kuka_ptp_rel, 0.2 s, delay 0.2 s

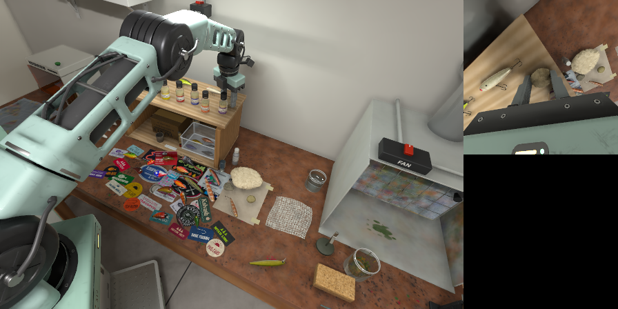R joints -45 66 2 45 -4 63 22, 731 383 249, 9 5 -99, 42 -91 0, 38. Torso joints 922. Camera 440 -314 740, 30 63 -72, 94 -34 9

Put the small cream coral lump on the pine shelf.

GRIP(52.8)
